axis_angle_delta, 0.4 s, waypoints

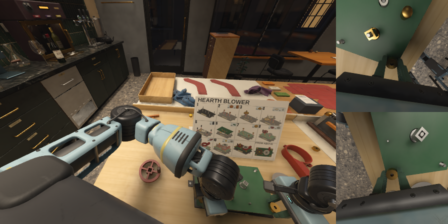R 385 -281 68, 0 0 -100, 95 31 0, 27. L 324 -51 67, 0 -1 -100, -90 -43 0, 27. Base. Camera 184 29 561, 71 27 -65, 36 -93 0

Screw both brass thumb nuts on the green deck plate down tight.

right position: 0.0 -0.1 0.1; rotation: -0.01 -0.01 -1.00 51.6; gripper: 1.7
left position: 0.0 0.4 0.1; rotation: 0.02 0.00 -1.00 51.8; gripper: 1.7
base: 0.0 0.0 0.0
